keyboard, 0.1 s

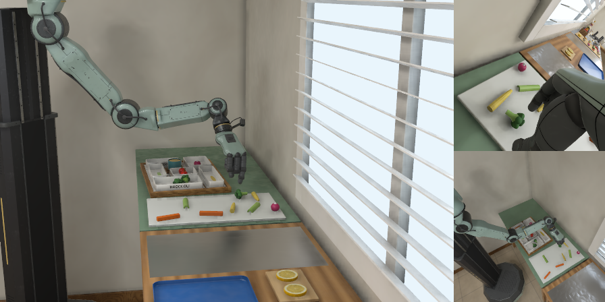R 33 653 2176, -1 100 1, 40 1 -92, 36, tips 19 18 149, 19 94 150, 8 53 89, -13 48 80. Base. Camera 743, 0 25 97, 100 0 0

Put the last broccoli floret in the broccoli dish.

> d2 f8 s7 e1
